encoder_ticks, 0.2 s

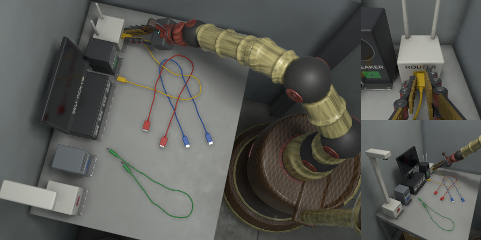R joints 22 4 34 94 98 20 61, 736 -181 66, 80 4 -60, 10 -99 7, 14. Torso joints 27. Camera 393 317 1491, 6 -19 -98, -94 -33 0
2295,2088,2438,3123,3162,2271,2745,14,27

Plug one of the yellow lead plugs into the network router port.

2294,2086,2435,3127,3158,2270,2749,33,27
